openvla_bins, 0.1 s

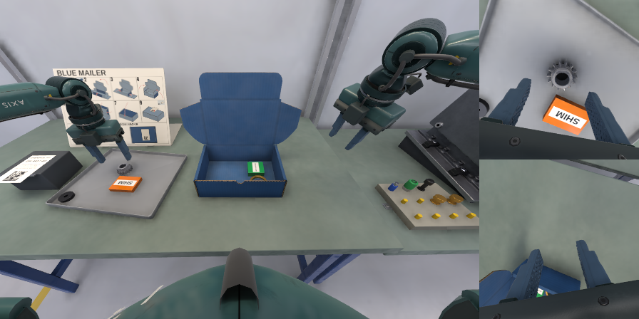R 270 -56 420, 1 56 83, 50 71 -49, 43. L -406 -7 520, 0 75 66, 98 -11 14, 69. Base. Head 0 41. Camera 407, 0 -75 -66

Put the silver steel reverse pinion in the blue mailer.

128 128 128 128 128 128 100 129 132 133 128 128 128 144 128 128 128 128 128
